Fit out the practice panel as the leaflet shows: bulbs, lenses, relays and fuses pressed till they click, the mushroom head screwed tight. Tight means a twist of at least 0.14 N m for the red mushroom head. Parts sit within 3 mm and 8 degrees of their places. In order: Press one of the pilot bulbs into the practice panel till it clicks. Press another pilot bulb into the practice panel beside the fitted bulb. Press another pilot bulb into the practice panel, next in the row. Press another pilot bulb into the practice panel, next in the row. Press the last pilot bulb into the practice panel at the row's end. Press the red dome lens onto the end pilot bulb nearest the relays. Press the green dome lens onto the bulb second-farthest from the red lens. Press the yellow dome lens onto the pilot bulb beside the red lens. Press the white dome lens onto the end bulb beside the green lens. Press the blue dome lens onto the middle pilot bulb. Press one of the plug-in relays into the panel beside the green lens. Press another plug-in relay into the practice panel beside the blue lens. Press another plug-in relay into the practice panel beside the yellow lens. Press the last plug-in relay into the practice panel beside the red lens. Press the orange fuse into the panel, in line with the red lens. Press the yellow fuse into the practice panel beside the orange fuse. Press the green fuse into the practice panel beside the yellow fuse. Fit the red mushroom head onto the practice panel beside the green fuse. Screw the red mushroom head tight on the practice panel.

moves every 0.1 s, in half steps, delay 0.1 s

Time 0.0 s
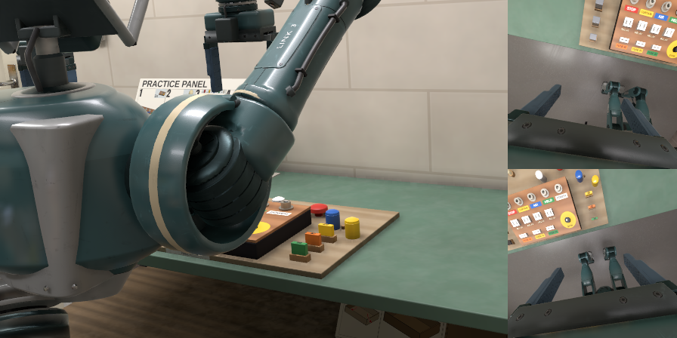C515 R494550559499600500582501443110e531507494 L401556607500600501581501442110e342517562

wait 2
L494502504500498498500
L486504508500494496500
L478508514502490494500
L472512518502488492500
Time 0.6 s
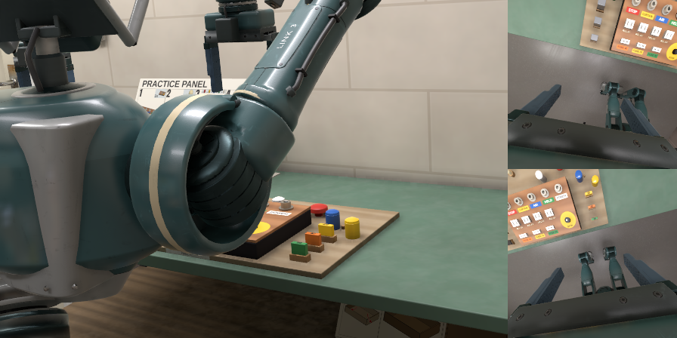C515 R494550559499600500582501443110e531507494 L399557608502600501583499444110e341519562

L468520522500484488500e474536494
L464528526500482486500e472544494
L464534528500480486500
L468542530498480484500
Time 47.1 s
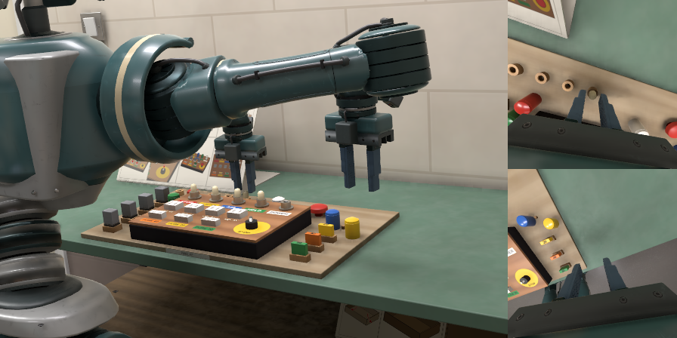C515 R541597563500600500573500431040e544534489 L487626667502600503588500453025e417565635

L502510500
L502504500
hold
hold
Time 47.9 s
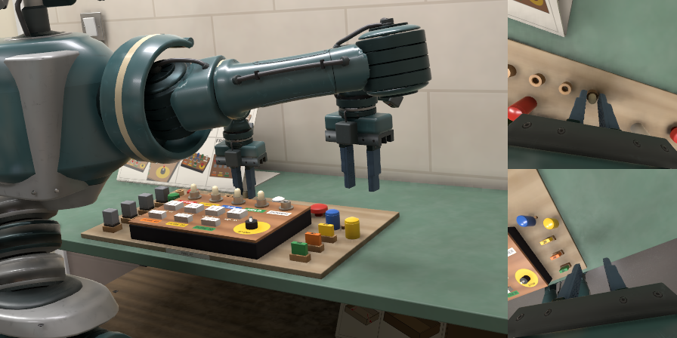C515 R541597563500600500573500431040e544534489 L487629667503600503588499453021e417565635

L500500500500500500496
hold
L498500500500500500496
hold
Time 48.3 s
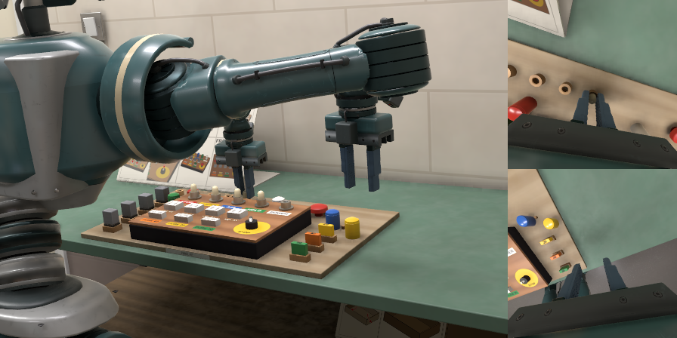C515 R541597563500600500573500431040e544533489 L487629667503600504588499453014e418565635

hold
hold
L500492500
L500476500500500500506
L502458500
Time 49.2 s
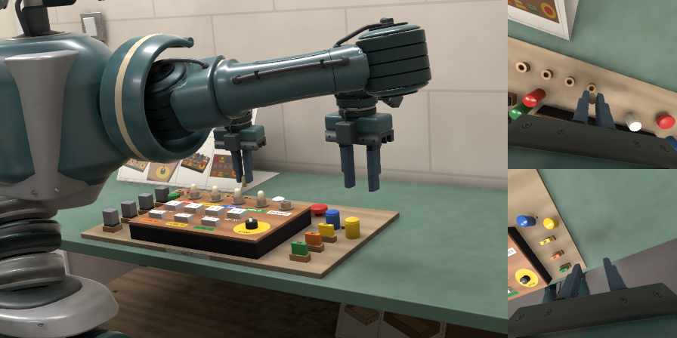C515 R541597563500600500573500431040e544533489 L488618666503600504588499453013e416561637

L537474421
L541484411
L541492407
L541496407e534498474
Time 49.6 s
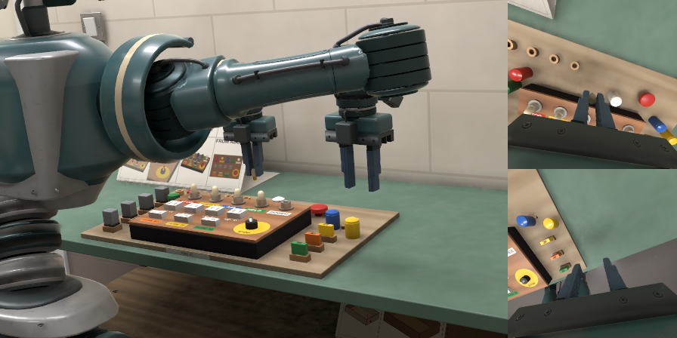C515 R541597563500600500573500431040e544533489 L495611650503600504588500453013e419560635

L541500407
L541504411
L539508413
L531508430
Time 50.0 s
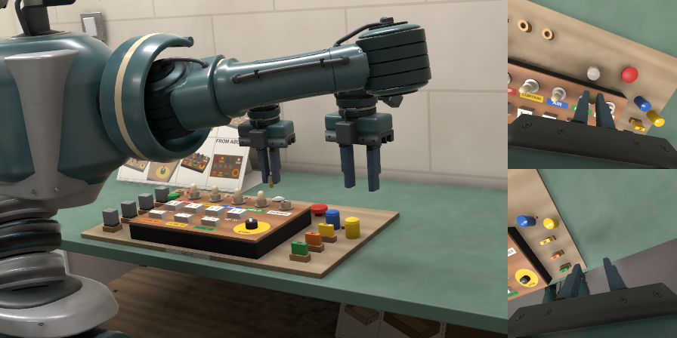C515 R541597563500600500573500431040e544533489 L503611630502600504588500452013e427560628

L521510452
L512508474
L506504488
hold
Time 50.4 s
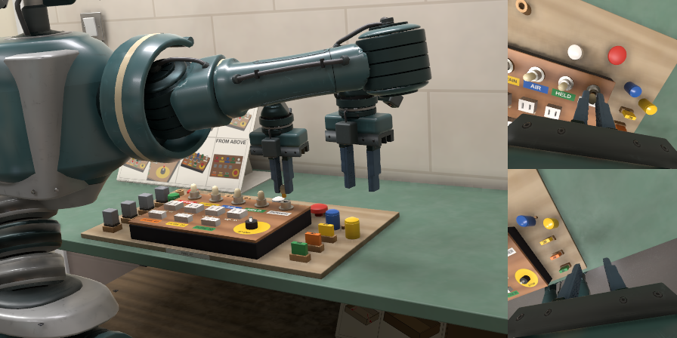C515 R541597563500600500573500431040e544533489 L508613619502600504588500453013e433562622

hold
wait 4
L500502500
L500506502
L500510502
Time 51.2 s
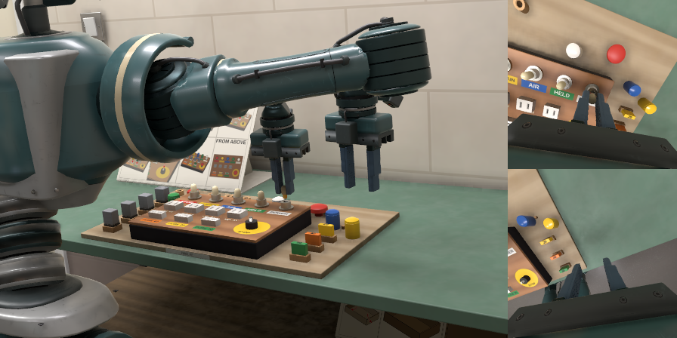C515 R541597563500600500573500431040e544533489 L509613619503600504588499453013e433562622

L500512500
L500512500
L500512500
L500512500
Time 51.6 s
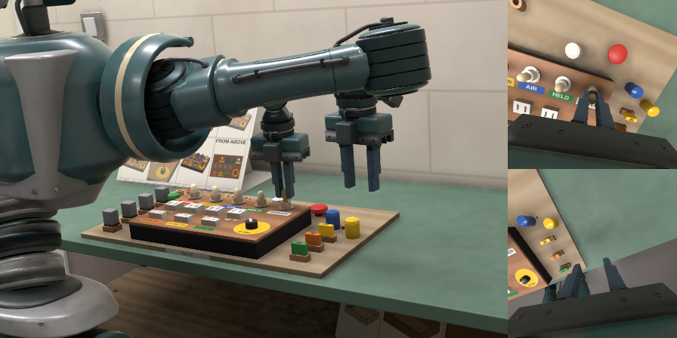C515 R541597563500600500573500431040e544533489 L509616619503600504588499452013e433563621

L500510500
L500510500
L500514500
L500518500
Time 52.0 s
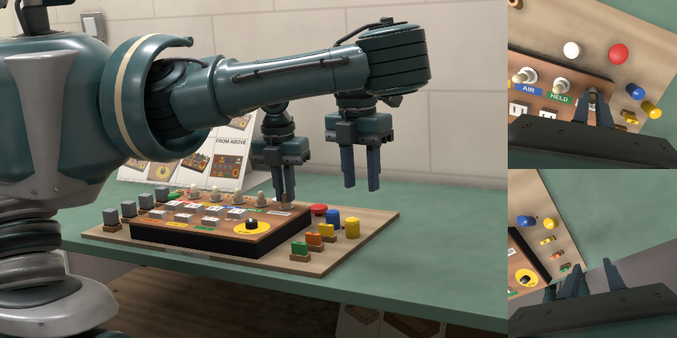C515 R541597563500600500573500431040e544533489 L509617619503600504588499453013e433564621

L500522500
L500526502
L500530502
L502502502
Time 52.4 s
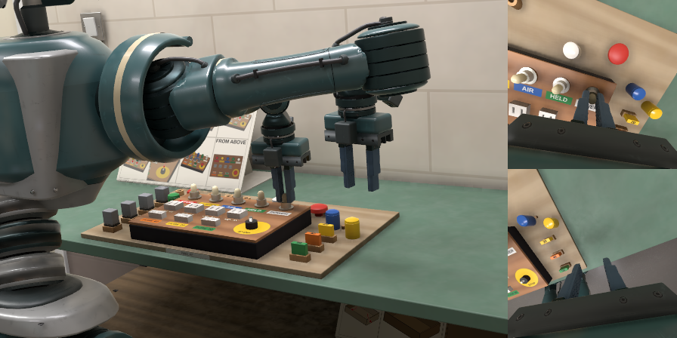C515 R541597563501600500573500431040e544533489 L509618619503600504588499452013e433564620

L500502502
hold
hold
hold
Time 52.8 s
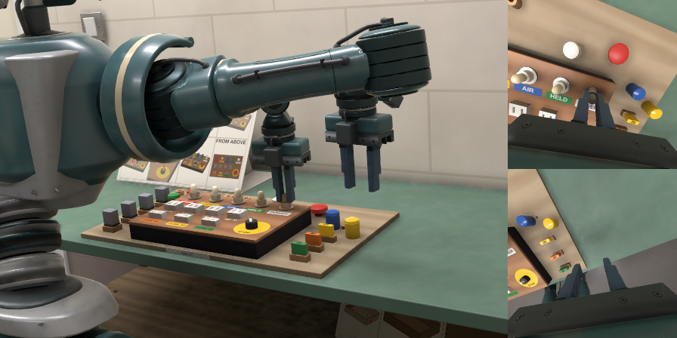C515 R541597563500600500573500431040e544533489 L509618619502600503588500452013e433564621

hold
L500498500
L500496500
hold
hold
L500500500
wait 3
L500500500500500500512
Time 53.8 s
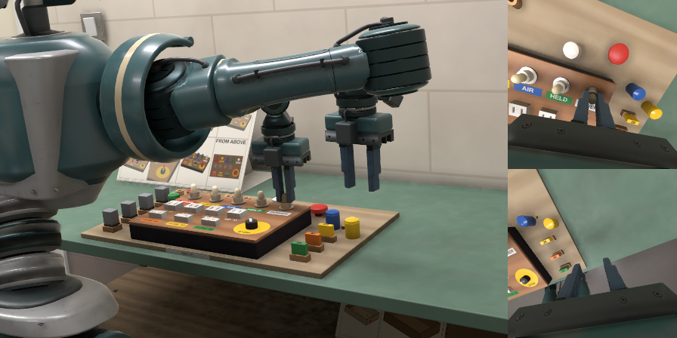C515 R541597563500600500573500431040e544533489 L509618619502600504588500453013e433564621

hold
hold
hold
L500492500
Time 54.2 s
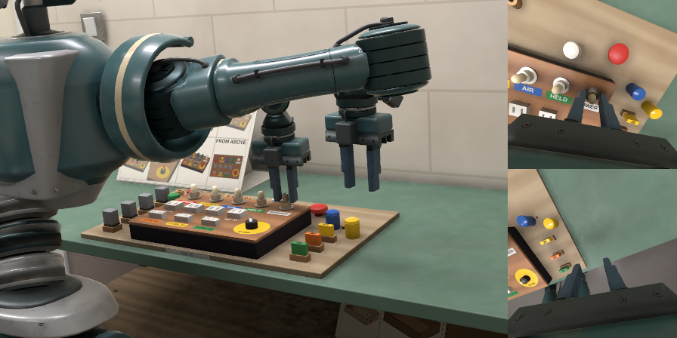C515 R541597563500600500573500431040e544533489 L509618619502600503588500453025e433564621

L500476500
L500456502
L500442502
L494444504
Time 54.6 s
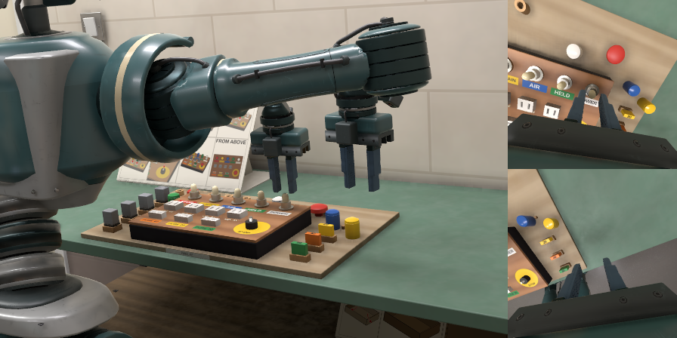C515 R541597563500600500573500431040e544533489 L509613619503600504588499453025e433562621

L482460516
L464480534498500502514
L445496555
L433508565
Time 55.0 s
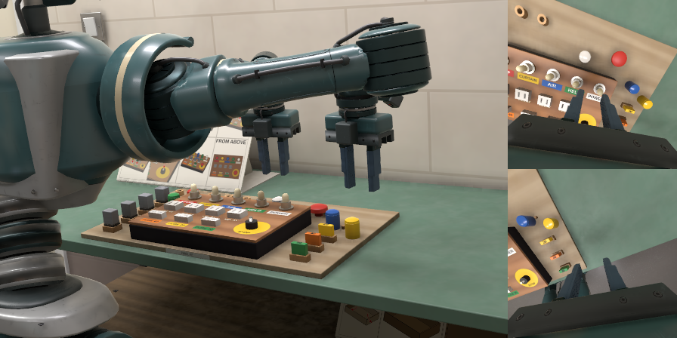C515 R541597563500600500573500431040e544533489 L505604623502600503588500453031e430559626

L427518571498500502500e431514553
L427522573e427510549
L427524573498500502500
L425526573
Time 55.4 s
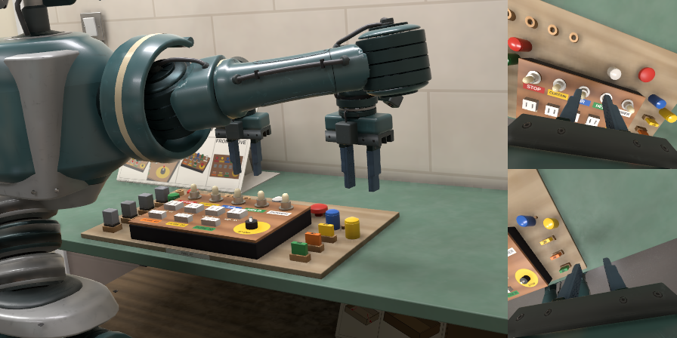C515 R541597563500600500573500431040e544533489 L488607639502600502588500452039e415562637

L427526573496500502500
L427528573
L427530571
L429530571
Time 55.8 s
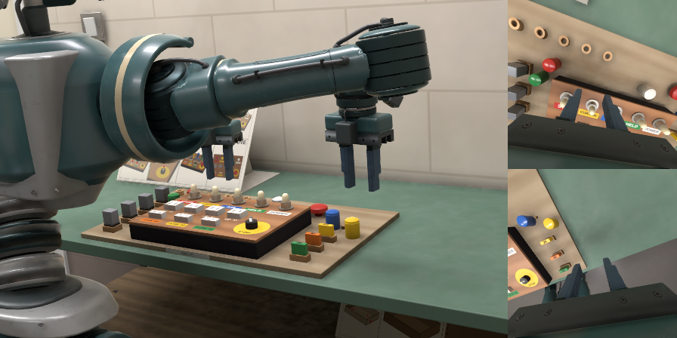C515 R541597563500600500573500431040e544533489 L472613655501600501588500452039e400565644

L431528569498500502500
L439526561e454498511
L457520543
L474514526500500500500
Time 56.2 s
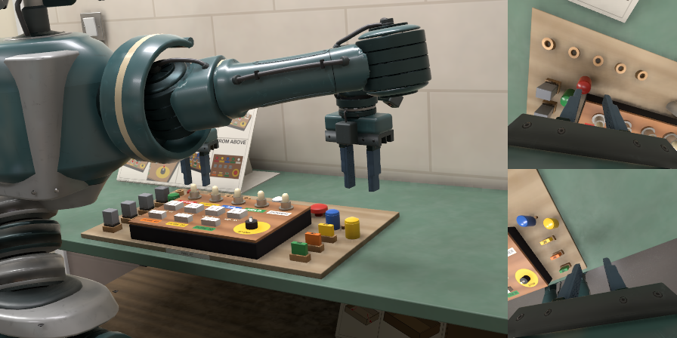C515 R541597563500600500573500431040e544534489 L459618668500600499588500452039e388567647

L488508512
L496502504
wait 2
L500500500
hold
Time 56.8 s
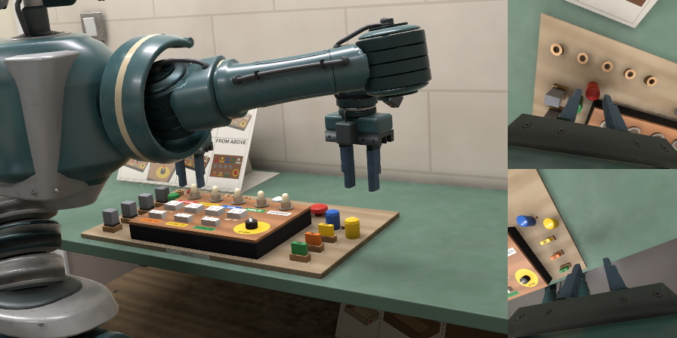C515 R541597563500600500573500431040e544534489 L456620671500600499588500452039e385567647

hold
L500514500
L502526500
L502534500
L500532500
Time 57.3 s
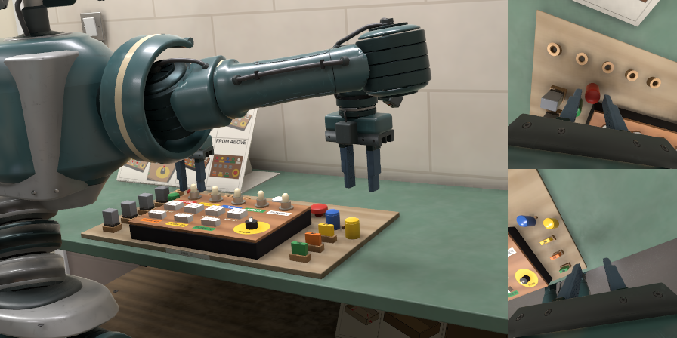C515 R541597563500600500573500431040e544534489 L456624671500600499588500453039e385568647

L500524500
L500514500
hold
hold
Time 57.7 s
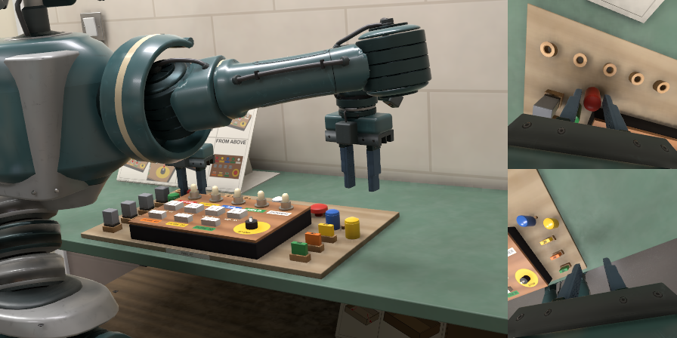C515 R541597563500600500573500431040e544534489 L456628671500600499588500452039e386570646

L500498500500500500492
hold
L500500500500500500492
hold
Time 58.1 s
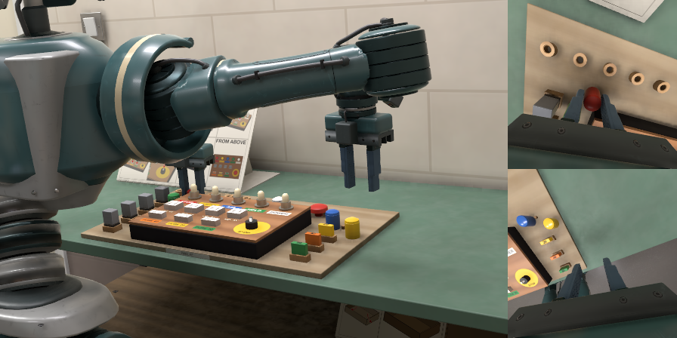C515 R541597563500600500573500431040e544534489 L456628671500600499588500452028e386570646

L500500500500500500492
hold
L500498500
L500486500
L500470498
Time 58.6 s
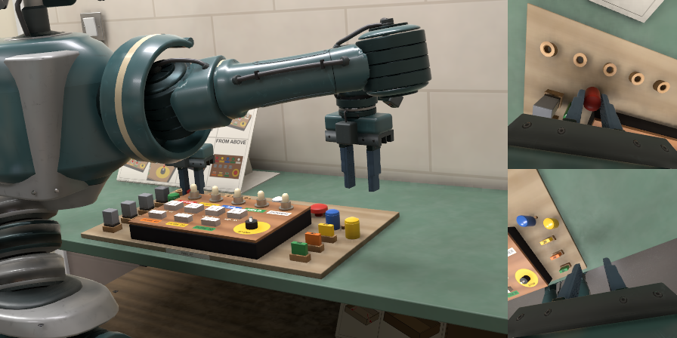C515 R541597563500600500573500431040e544534489 L456628671500600499588500452028e386570646

L500448492500500498500
L502432484498500496500
L504428470494500492500
L503436454492500488500
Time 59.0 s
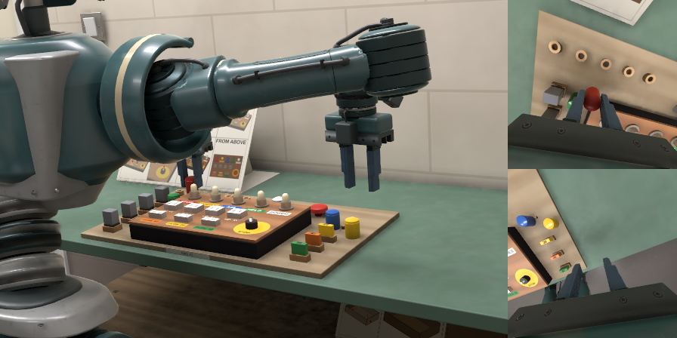C515 R541597563500600500573500431040e544534489 L456618669502600499588498452028e384567647

L505454440490500484500e468494504
L505472434490500482500
L505490444490500486500
L503502462492500490500
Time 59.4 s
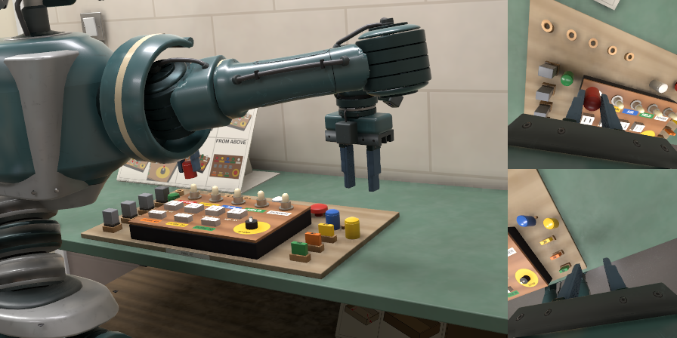C515 R541597563500600500573500431040e544533489 L457608660511599494587488453028e378566648

L502504482496500494500
L500504492
hold
L502500500
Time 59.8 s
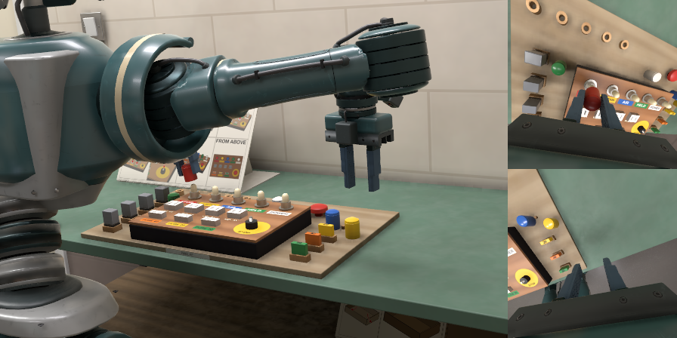C515 R541597563500600500573500431040e544533489 L457608652517598490586480453028e375568647

hold
hold
hold
L500502500
L500506502
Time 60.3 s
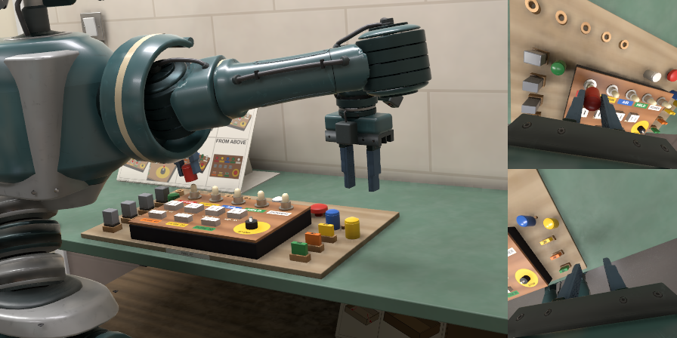C515 R541597563500600500573500431040e544533489 L458608652517598490586480453028e375568647

L502510502
L502510500
L500510498
L498510500
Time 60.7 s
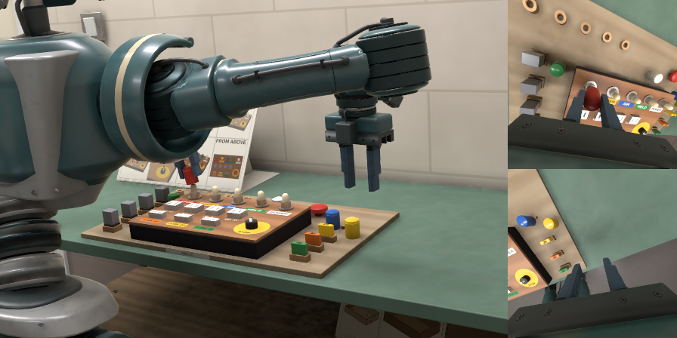C515 R541597563500600500573500431040e544533489 L458609653517598490586480453028e376568647

L500512500
L500512500
L500510500
L500508500
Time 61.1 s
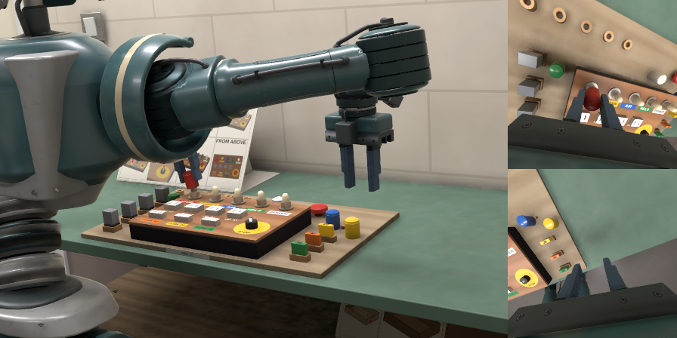C515 R541597563500600500573500431040e544533489 L458612653517598490586480453028e375569647

L500510500
L500510500
L502508498
L506504496
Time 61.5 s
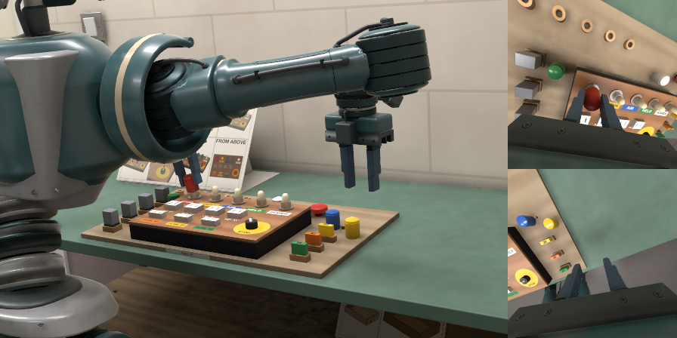C515 R541597563500600500573500431040e544533489 L458614653517598490586480453028e375570646

L506502496502500502500
L506502498504500506500
L506504498506500510500
L504506498508500514500
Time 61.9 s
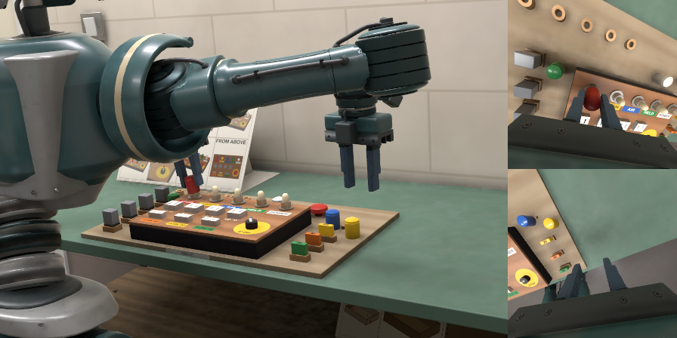C515 R541597563500600500573500431040e544533489 L458615652514599492587484453028e377570646

L504508498510500516500
L502508500510500518500
L502508500506500514500
L502510500
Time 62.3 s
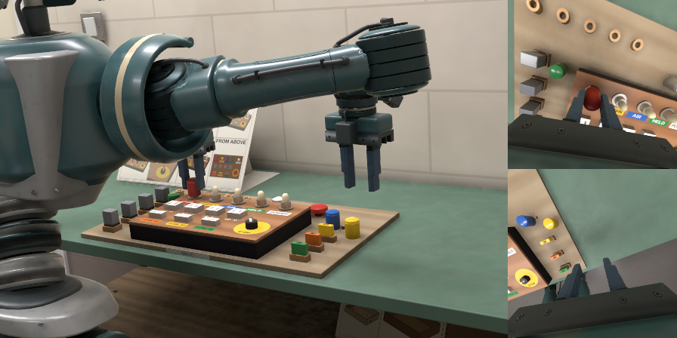C515 R541597563500600500572500431040e544533489 L459616652501600499588499452028e383569646

L500512500
L500514500
L500520500
L500524500
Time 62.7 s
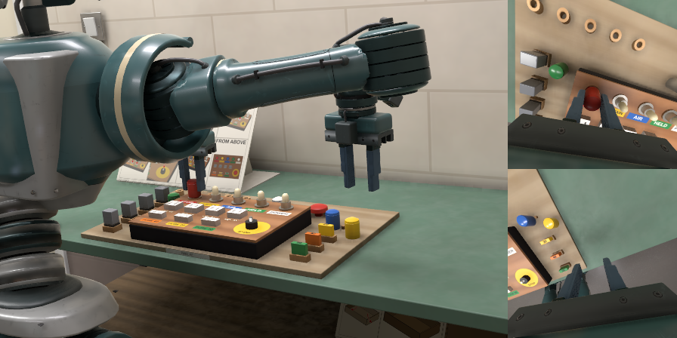C515 R541597563500600500573500431040e544533489 L459617652500600499588500453028e385569646

L500530500
L502500502
hold
hold
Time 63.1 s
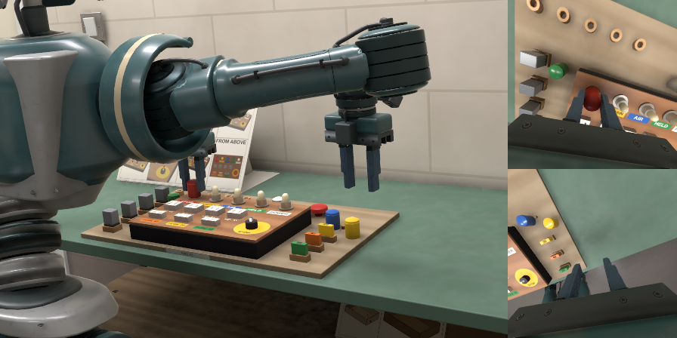C515 R541597563500600500573500431040e544533489 L459617652500600499588500453028e385569646

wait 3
L502498500
L502496500
hold
hold
L500500500
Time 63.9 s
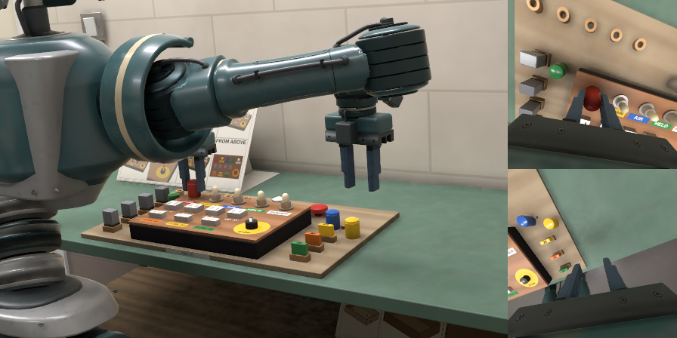C515 R541597563500600500573500431040e544533489 L459617652500600499588500453028e385569646

hold
hold
hold
L500500500500500500511
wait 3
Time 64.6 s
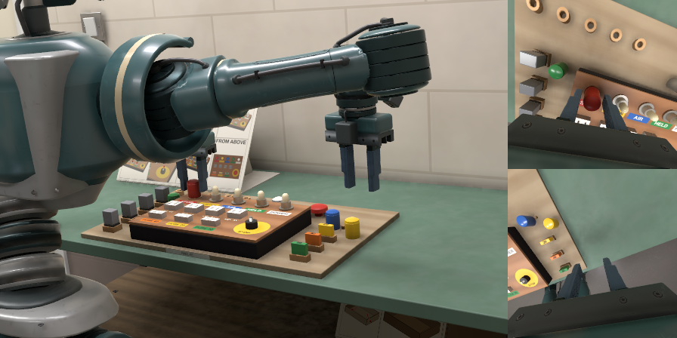C515 R541597563500600500573500431040e544533489 L459617652500600499588500453039e385569646

L500492500
L500474500
L500454500
L500442500
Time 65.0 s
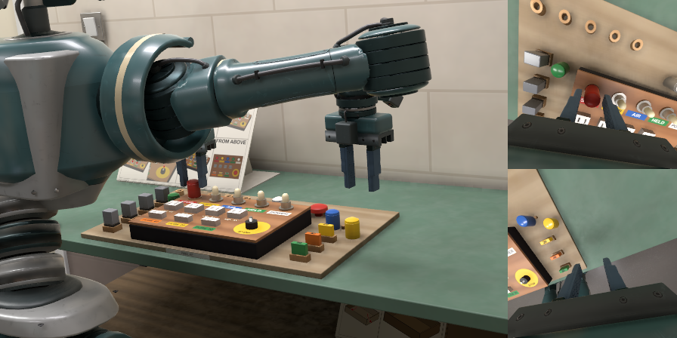C515 R541597563500600500573500431040e544533489 L459613652500600499588500453039e385568646

L498442504500496500500
L492458510500486500500
L484478516500476502500
L478492524500468500500
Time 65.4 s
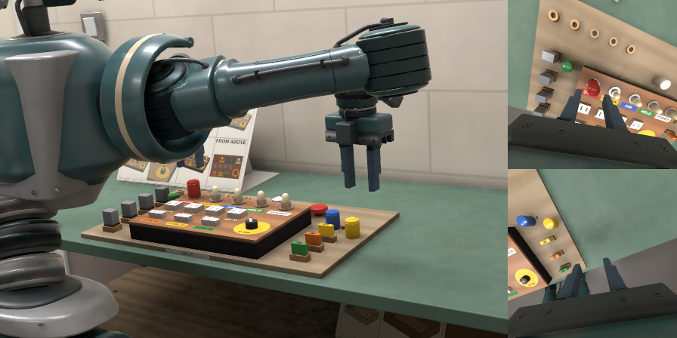C515 R541597563500600500573500431040e544533489 L458603653500600499591500459039e385564648

L476502526500464500500
L474510526500462500500
L472518528500462500500
L474526526500462500500
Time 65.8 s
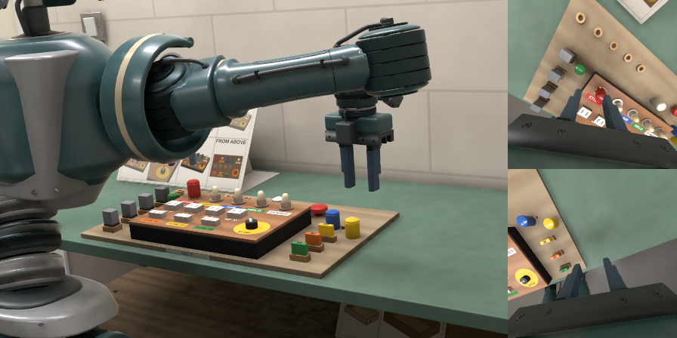C515 R541597563500600500573500431040e544533489 L452604659500600499599500485039e381564648

L474538526500462500500
L476554526500464500500e476514496
L478558522500468500500e480518494
L484552514500478500500e486522492
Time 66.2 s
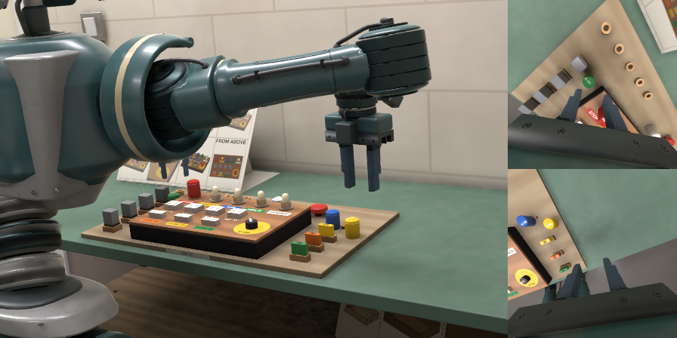C515 R541597563500600500573500431040e544533489 L447613665500600499599500512039e376567647

L492538508502488500500e492516494
L498520504
hold
L500502500500500500500
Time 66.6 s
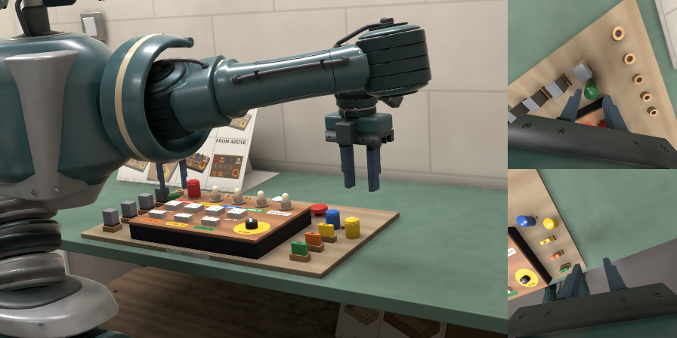C515 R541597563500600500573500431040e544533489 L446620666500600500598500520039e374571646

hold
L500500500
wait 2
L498512500
L496526500
